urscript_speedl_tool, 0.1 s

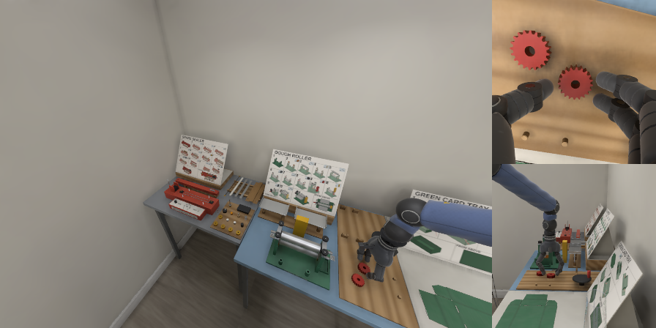R 533 787 351, -1 100 0, 26 0 97, 51, tips 0 -37 177, 15 36 178, -15 36 178. Base. Camera 831, 0 56 83, 100 1 0

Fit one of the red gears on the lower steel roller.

speedl(in_tool([0.007, -0.003, 0.049, 0.00, 0.00, 0.00]), a=5)
rq_move(169)
set_thumb([0.000, 0.000, 0.000])
set_index([0.000, 0.000, 0.000])
set_middle([0.000, 0.000, 0.000])
set_base([0.000, 0.000, 0.00])
